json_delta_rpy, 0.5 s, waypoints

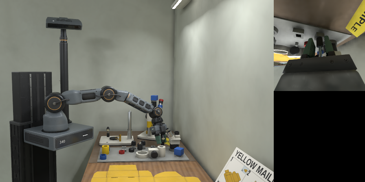R 527 450 847, 32 -12 -94, 36 93 0, 30. Base. Camera 1277 -910 1306, -57 82 -9, 82 57 1

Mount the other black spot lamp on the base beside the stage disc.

{"arm": {"position": {"x": 1.7, "y": -0.3, "z": -4.4}, "rotation": {"roll": 0.1, "pitch": -0.1, "yaw": 0.0}, "grip": 0.00}}
